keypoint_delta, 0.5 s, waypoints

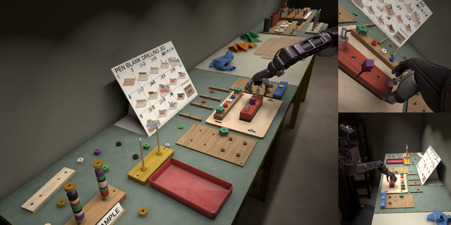R 370 524 1040, 0 100 0, -84 0 54, 49, tips 12 8 105, 20 70 105, 5 70 105, -8 34 55, -18 33 50. Base. Camera 588, -2 51 86, 100 5 0

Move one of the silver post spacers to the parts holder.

R501500500473500517523499484t500516500i500483500m500482500r500500500l500500499 B500500500
